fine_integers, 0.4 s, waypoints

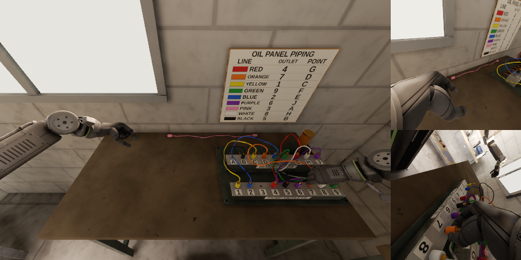R 396 -437 66, 28 -2 -96, 2 100 -2, 4, tips 11 28 104, 13 51 105, 6 38 53, -9 36 47, -18 35 43. L 507 245 177, -21 -62 -75, -97 20 11, 17, tips 13 -19 104, 13 -60 105, 5 -37 63, -9 -33 56, -18 -33 50. Base. Head 0 42. Camera 136 1 570, 74 0 -67, 0 -100 0
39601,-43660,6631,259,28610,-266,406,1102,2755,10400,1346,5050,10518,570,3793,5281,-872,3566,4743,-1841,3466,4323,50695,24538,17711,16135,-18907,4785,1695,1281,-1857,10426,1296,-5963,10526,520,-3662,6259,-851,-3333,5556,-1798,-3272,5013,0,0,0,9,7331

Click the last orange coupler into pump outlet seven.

39462,-43764,6016,257,28645,-258,0,1431,4897,9589,1639,2926,9623,568,3810,5250,-907,3569,4720,-1818,3463,4295,50721,24516,17705,16127,-18898,4792,1712,1304,-1797,10452,1288,-5927,10522,503,-3659,6297,-855,-3325,5553,-1756,-3293,4973,-1,-19,2,6,7332
